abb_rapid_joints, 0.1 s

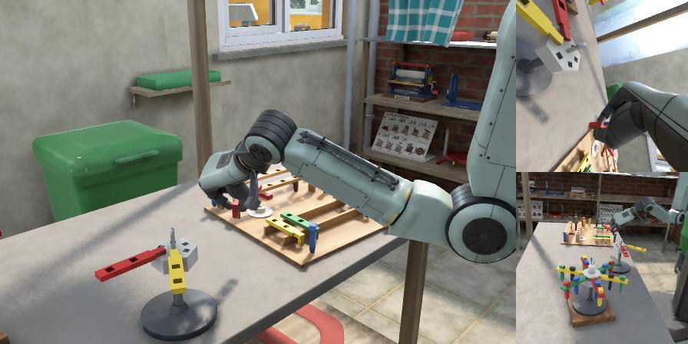R joints -48 0 115 -34 -75 -9, 501 271 184, 43 -41 -80, 74 67 5, 2, tips 19 42 148, 21 71 150, 8 54 76, -14 51 68. Torso joints 777. Base. Camera -337 587 582, 86 -38 -34, -41 -91 -2
MoveAbsJ [-48.2,0.1,114.8,-33.7,-74.5,-9.0], vmax, fine, tool0;
g_MoveTo 1.8;
Set_thumb [19.3,41.6,148.0];
Set_index [21.4,70.6,149.5];
Set_middle [8.3,54.3,75.8];
Set_ring [-13.8,51.4,67.7];
Set_torso [776.7];
Set_base [0.0,0.0,0.0];

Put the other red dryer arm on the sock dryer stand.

MoveAbsJ [-57.3,6.9,109.0,-44.0,-85.1,3.5], vmax, fine, tool0;
g_MoveTo 0.0;
Set_thumb [21.5,59.3,141.5];
Set_index [24.3,53.2,142.9];
Set_middle [8.2,53.5,76.3];
Set_ring [-13.7,50.6,68.2];
Set_base [-0.2,0.0,0.0];
